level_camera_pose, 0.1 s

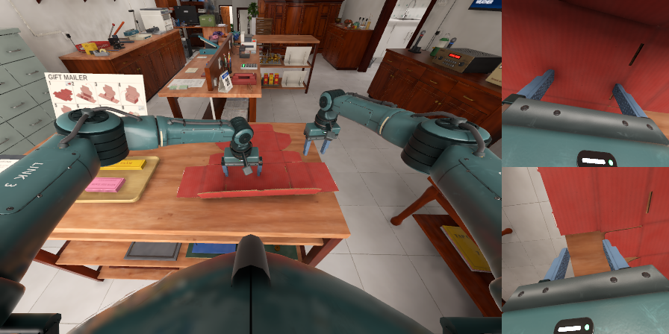R 256 437 520, 0 100 0, -99 0 -11, 62. L -31 468 430, 0 99 15, -100 0 -2, 110. Base. Head 0 46. Camera 484, 0 71 70, 100 0 0
R564609380500600500401500489062 L492617357500599515400500498110 B500500500 E500500

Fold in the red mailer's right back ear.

R566616384502600501400502495062 L492620357500599514400500499110
